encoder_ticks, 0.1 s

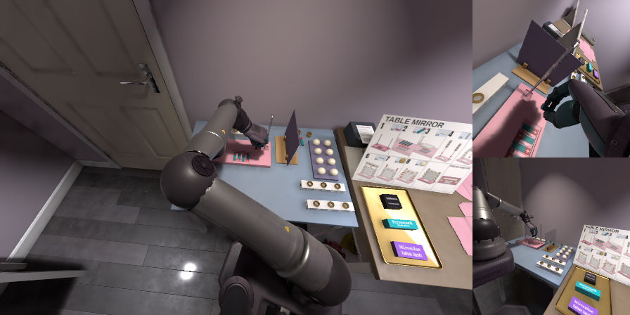R joints -83 60 -62 86 15 68 101, 468 262 128, 3 -1 -100, 29 -96 2, 9, tips 16 34 125, 24 58 125, 7 58 126, -10 42 56, -22 41 51. Torso joints 635. Base. Camera 5 181 746, 49 19 -85, 36 -93 0
1100,2733,1342,3031,2215,2825,3198,9,16,34,125,24,58,125,7,58,126,-10,42,56,-22,41,51,635,0,0,2048

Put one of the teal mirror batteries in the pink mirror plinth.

1119,2803,1397,2979,2257,2831,3244,0,17,51,120,23,51,122,5,50,122,-10,43,56,-21,41,51,635,0,0,2048
